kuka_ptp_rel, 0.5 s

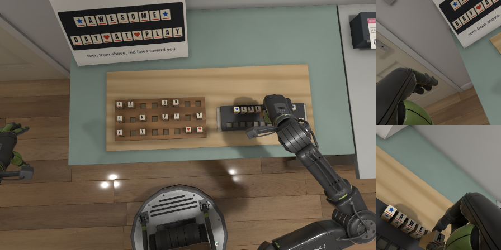R joints 82 82 -66 113 72 -77 40, 459 -403 131, -1 0 -100, 99 -17 -1, 6, tips 15 31 124, 16 59 125, 6 45 63, -10 43 56, -22 42 51. L joints 95 63 -59 106 77 -96 38, 481 312 244, 0 0 -100, -100 0 0, 96, tips 15 12 123, 21 -106 124, 4 -106 125, -13 -107 122, -28 -104 102. Torso joints 291. Base. Camera 329 -125 1060, 15 -3 -99, -20 -98 -1

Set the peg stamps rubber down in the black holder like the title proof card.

R: PTP_REL {A1 -5.02, A2 12.22, A3 -1.61, A4 -7.06, A5 7.96, A6 12.05, A7 -16.88}
R: GRIP(0.0)
